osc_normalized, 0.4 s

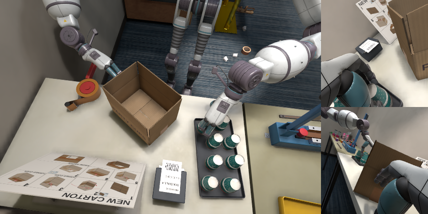R 602 -250 77, 3 45 -89, 43 80 42, 110, tips 22 -7 153, 30 123 155, 6 124 154. L 694 220 91, -2 -6 -100, -99 16 1, 40, tips 22 -28 153, 30 -88 154, 6 -89 154. Base. Camera 1032 104 784, -44 -12 -89, -33 95 3

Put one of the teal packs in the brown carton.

[0.000, 0.000, 0.000, 0.000, 0.000, 0.000, -0.86, 0.000, 0.000, 0.000, 0.000, 0.000, 0.000, 0.000, 0.000, 0.000, 0.002, -0.004, 0.580, 0.000, 0.000, 0.000, 0.61, 0.000, -0.007, -0.003, 0.000, 0.010, -0.002, 0.000, 0.013, -0.004, 0.000, 0.000, 0.000]
